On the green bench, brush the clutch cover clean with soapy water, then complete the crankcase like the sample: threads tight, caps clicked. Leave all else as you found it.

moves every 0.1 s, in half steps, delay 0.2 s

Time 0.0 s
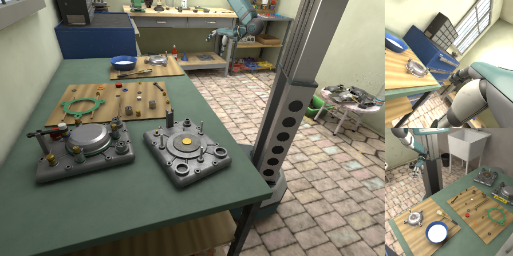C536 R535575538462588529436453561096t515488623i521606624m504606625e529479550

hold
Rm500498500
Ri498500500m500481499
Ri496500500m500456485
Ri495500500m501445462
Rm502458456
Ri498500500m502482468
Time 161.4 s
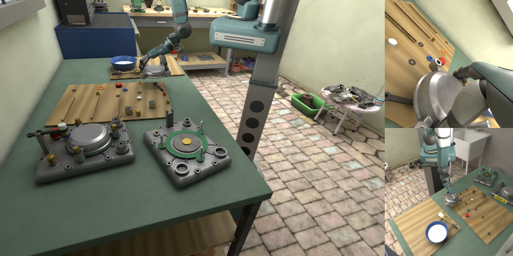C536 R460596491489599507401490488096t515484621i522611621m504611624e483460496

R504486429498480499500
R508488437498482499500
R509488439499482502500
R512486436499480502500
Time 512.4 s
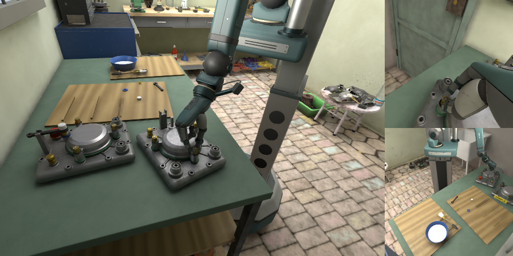C536 R507595354520592465413500451000t509538623i517557625m507545563e538466416

Rt502493500i499506499m500499503
Rt506493501i499506500m500498504
Rt506495501i499503500m500499507
Rt505498501m499500506
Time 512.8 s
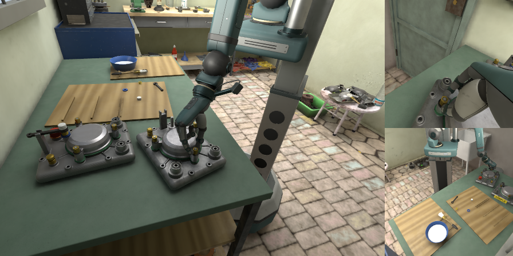C536 R507595354520592465413500451005t507533623i516562625m507545563e538466417

R500494500m499500505
R500484500m500500505
R501472509t501500500m500500502
R501462520500502500500m500500502
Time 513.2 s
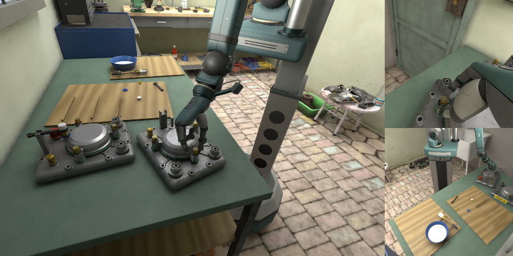C536 R507594354520592465413500451011t514529624i516565625m506543571e538466417

R501464526
R501474526500502500500
R502486518500502500500
R501494509
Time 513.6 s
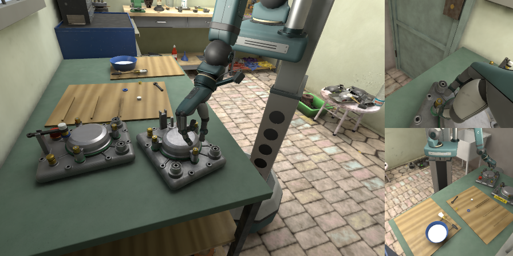C536 R507588357519592465412500452010t515529624i516565625m506543573e539459420

hold
hold
hold
Rt500499501i500502501m500501502
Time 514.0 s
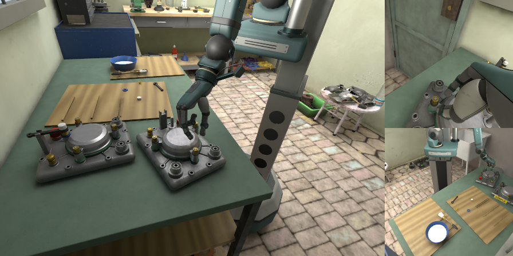C536 R508586360519592465412500453010t515529624i516565625m506543574e539457422

Rt500491502i500512502m499501510
Rt500476502i501523502m498515535
Rt500466500i504531500m499537547
Rt501468497i504528497m499558538
Ri506518496m502549517
Ri505508498
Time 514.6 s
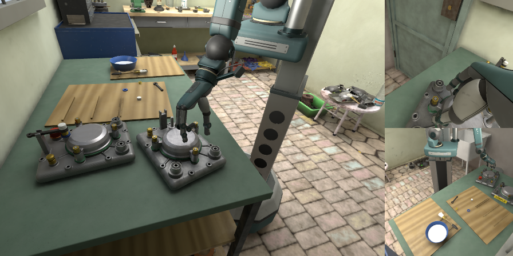C536 R508586360519592465412500453049t515508627i517588628m505555608e539457422

Rt500497499m502511499
hold
Rt500504501i501498501m500498500
R500490500t500516502i500488501m500488500
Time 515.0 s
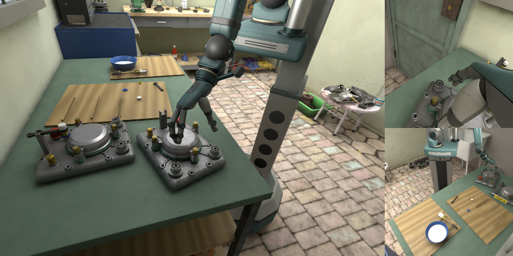C536 R508586360519592465412500453096t515488623i523604625m506604626e539457422

R499476502501498503500t500516501
R497468514506488513500t500512500i500490499m500488500
R493468531512474526500t500509499i500491499m500488500
R490478545518462538500t499513500i500489500m500488500
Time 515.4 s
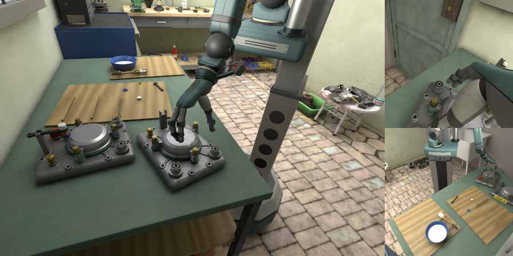C536 R507584360519592465412500452080t516501625i523594626m507596625e540456423

R488490551520456544500t499514500i500487500m500488500
R489498554524456547500t500511500i500488500m500488500
R489500554524456547500t501505500i500497500m500497500
R489500554525456547500t500498500i500499500m500499500
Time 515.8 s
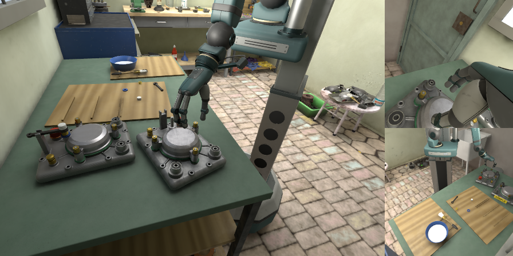C536 R505580368502598479428487432053t515514625i523582625m507582625e541450428

R489502555525458547500t500504499i500496500m500496499
R490504556527458548500t501519496i499488498m499488497
R490504558527460548500t500502500i500499500m500499500
R488504557529460549500i501501500m500501501
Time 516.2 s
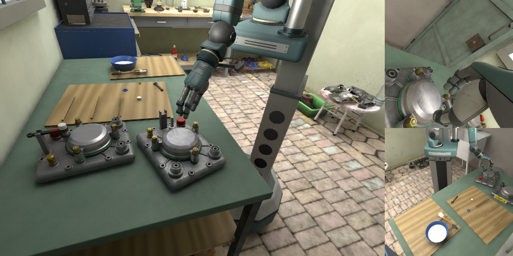C536 R502580380473596492458481411043t515518624i523576625m507576625e540449430

R488504557529462549500i501504501
R489504547526470541500
R492504535520480528500
R495502519511488517500
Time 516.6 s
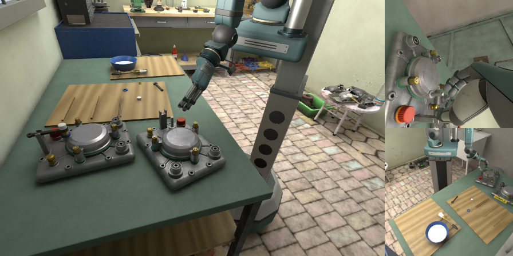C536 R499580392443582499490492401036t515522624i524573625m506573625e537450432

R497500509
hold
hold
R500512500
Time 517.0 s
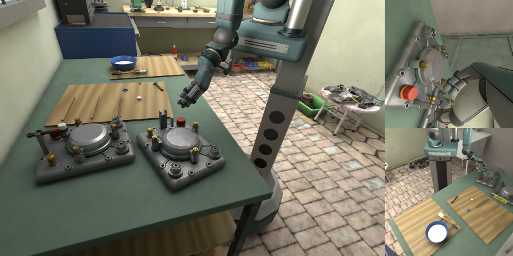C536 R497580396432573500501500400038t515521624i524573625m506573625e535451432

R500524500
R500536500
R500542500
R502546501
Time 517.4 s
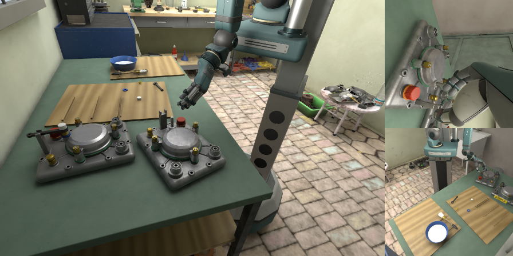C536 R497582396432573500501500400038t515521624i524573625m506573625e534453430

R500544500
R500544500
R500544500
R502538501
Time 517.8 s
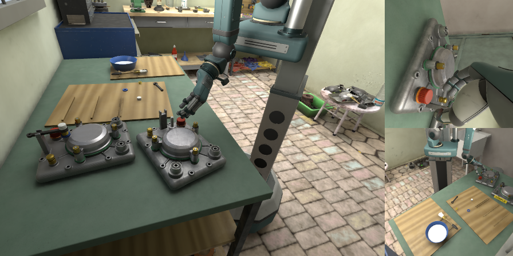C536 R497591396432573500500500400038t515521624i524573625m506573625e530462426

R500530500
R500518500
R502508501
Ri501502500
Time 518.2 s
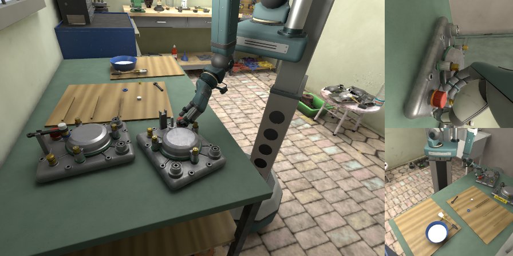C536 R497599396432573500500500400037t515521624i523572625m506573625e527470422

R499502502502500501500
Rt500505500i502497500m500495500
Ri502497500
Rt500505500i501497500m500495500
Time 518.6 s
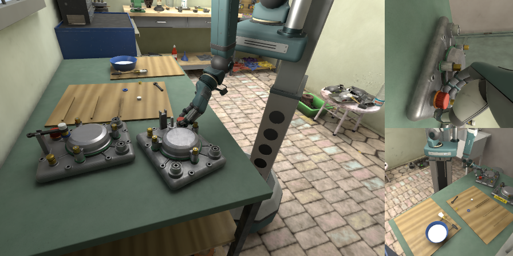C536 R497600396433574499500499400036t515521624i522569625m506573625e527471422

R499500504t500504500i501502500m500495500
Rt500499500m500495500
Rm500495500
Rt501514496i500494498m500494497
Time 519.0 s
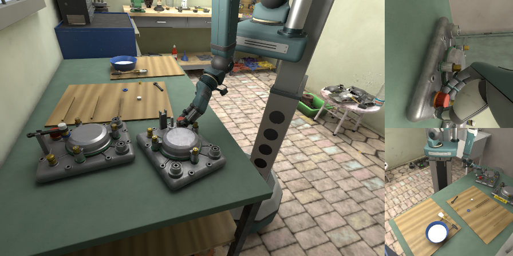C536 R497600396433574499500499400027t515525625i523566625m506567625e527471422

Rt503529490i499487496m499487494
R499500504503500499500t504539484i498482494m499482491
R497500503502506490500t504538484
R493498502501514479500i498482493
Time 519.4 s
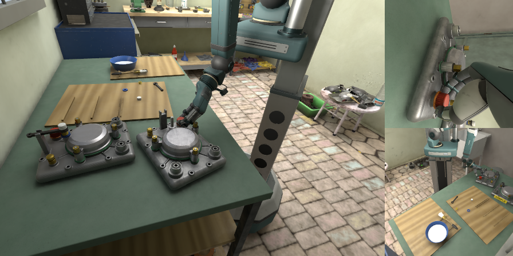C536 R497600396433574499500499400023t515527624i523564625m506565625e527471422

R492498499499524468500
R492498499496532458500
R492496499494538457500
R491496501491542461500t505534486i498485495m500485494
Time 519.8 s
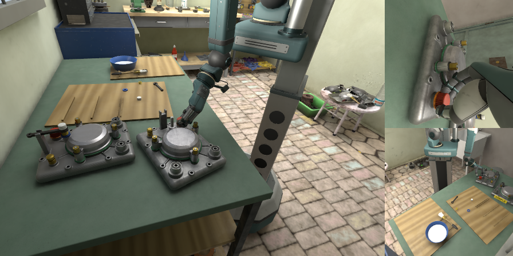C536 R497600396446584506488499401021t515528624i524563624m506564624e527467424

R490496503488544464500t506537483i497483494m499483493
R490498505487544466500
R492498505486546469500t508537484
R492496504483546470500t510536484
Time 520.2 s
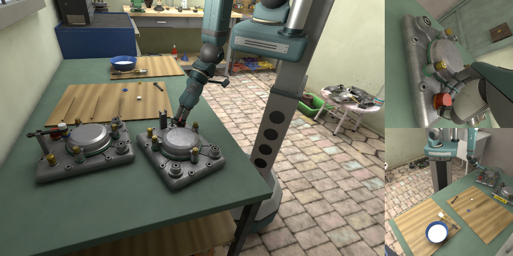C536 R497600396474596511459499409021t511528624i524563625m506565624e528462427

R492496504485540477500
R492496505487530483500
R494496506493518491500t514536484i497483493
hold
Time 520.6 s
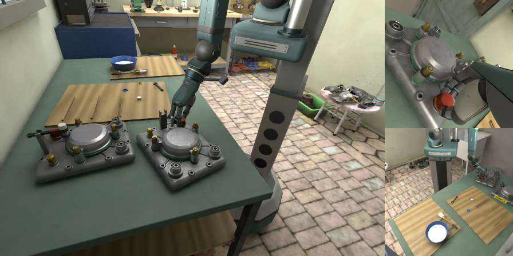C536 R497600396495600504435500424020t508529623i524563625m505565624e527461429

hold
R496498505497508497500
R494498506492518493500t515536484i497482493
R493498508486528486500
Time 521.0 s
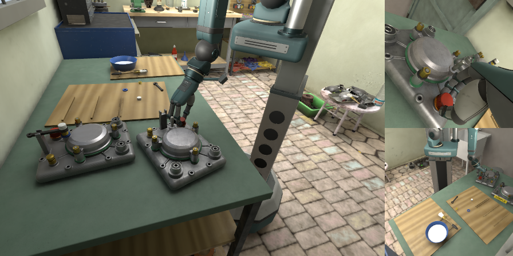C536 R497600396498600502431500428020t509529623i524562625m505565624e527461430

R493498508482536485500
R494498511478540484500t516536484
R494498511476540485500t518536483m500483493
R493500512472544484500
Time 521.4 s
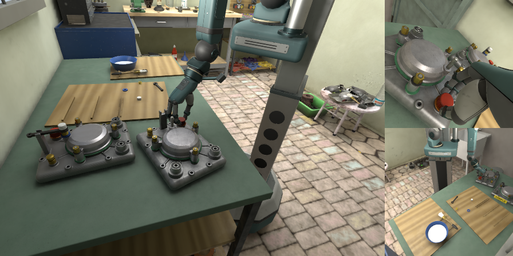C536 R497600396506599491418500442019t507529623i524562625m507566625e526461430

R496500511470544483500
R503502510476536485500t498527486i499488495m497477490
R505502508483526489500t496517492
R507502505490514492500t496516493i498486495
